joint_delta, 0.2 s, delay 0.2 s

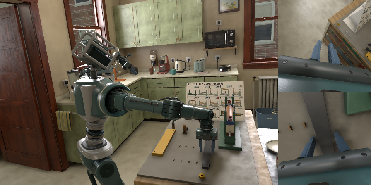R joints 84 70 -106 86 -90 68 -22, 448 -455 28, 0 0 -100, 62 -78 0, 54. L joints 119 73 -92 95 -86 75 10, 531 392 386, 63 -16 -76, -25 -97 0, 20. Torso joints 488. Base. Camera -412 -1238 655, 50 84 -23, 84 -53 -10

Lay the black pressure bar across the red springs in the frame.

R498500500499499497500492 B500500500
